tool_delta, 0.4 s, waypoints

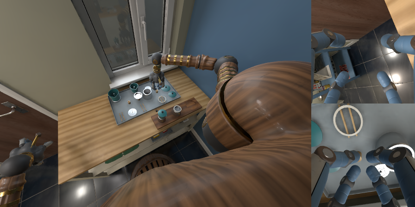R 12 713 651, 0 100 -1, -86 1 50, 24, tips 0 -22 178, 21 0 178, 0 22 178, -20 0 178. L -759 704 113, -63 71 32, 67 29 68, 90, tips 0 55 179, 54 0 179, 0 -55 179, -54 0 179. Base. Head -29 57. Camera 858, 0 84 55, 100 0 0

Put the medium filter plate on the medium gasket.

R467609511499499514501t500499500i501500500m500501500r498500501 L500499500500500500501i500500500m500500500r500500500 B500500500
